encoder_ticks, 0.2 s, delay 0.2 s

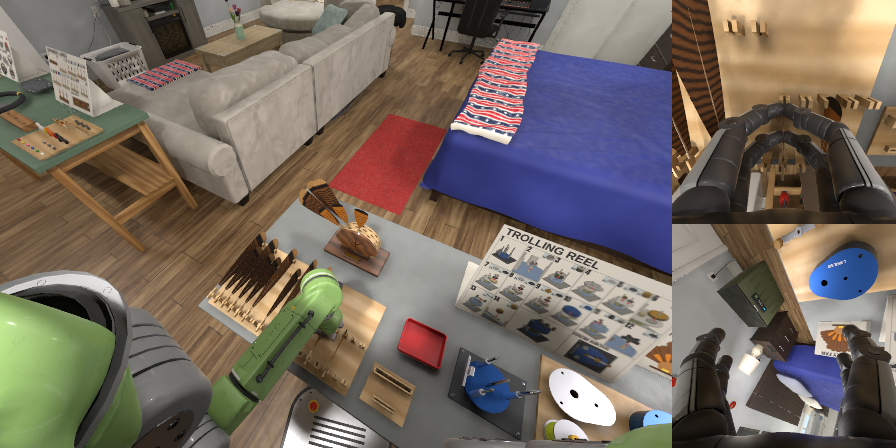R joints 80 -6 61 71 147 104 14, 179 -760 276, 11 -63 -77, 63 64 -44, 126, tips 18 -74 147, 18 74 147, -18 74 147, -18 -74 147. L joints -25 -61 81 73 37 -114 134, 308 90 53, 0 0 -100, -32 -95 0, 0, tips 18 5 145, 18 -6 146, -18 -6 145, -18 5 145. Torso joints 821. Base. Head 12 52. Camera 104 14 805, 60 13 -79, 21 -98 0
2959,1982,2743,2857,3725,3236,2211,126,18,-74,147,18,74,147,-18,74,147,-18,-74,147,1760,1353,2970,2879,2472,754,3576,0,18,5,145,18,-6,146,-18,-6,145,-18,5,145,821,0,0,2048,2184,2639

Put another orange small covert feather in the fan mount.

2959,1982,2743,2857,3725,3235,2211,126,18,-74,147,18,74,147,-18,74,147,-18,-74,147,1762,1311,3038,2905,2515,686,3595,0,18,-25,123,18,37,108,-18,36,110,-18,-37,110,821,0,0,2048,2183,2639
